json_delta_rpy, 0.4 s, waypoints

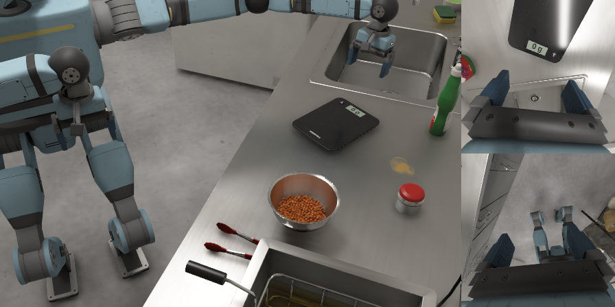R 503 90 261, 0 0 -100, 0 -100 0, 94. L 382 907 161, 4 -12 -99, -89 -45 2, 94. Camera 1401 62 956, -69 28 -67, 38 92 -1

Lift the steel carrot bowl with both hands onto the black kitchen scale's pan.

{"right": {"position": {"x": 0.0, "y": 0.1, "z": 0.0}}, "left": {"position": {"x": 1.1, "y": 32.3, "z": -61.8}, "rotation": {"roll": -0.5, "pitch": -1.4, "yaw": -11.1}}}
